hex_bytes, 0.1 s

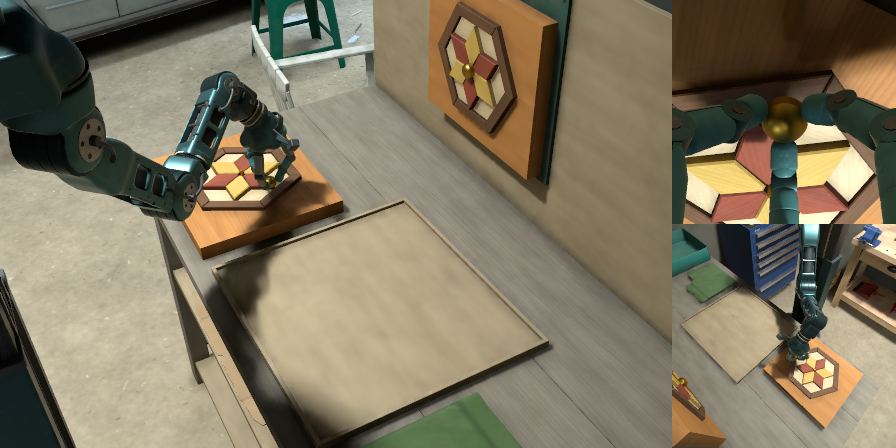R -204 1006 1443, 0 100 -1, -95 0 -31, 25, tips 0 -21 152, 18 11 152, -18 10 152. Base. Camera 1098, -4 62 78, 100 6 0

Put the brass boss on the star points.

6BC85A8037F88086B6EE2800800800800800800800800800800800800
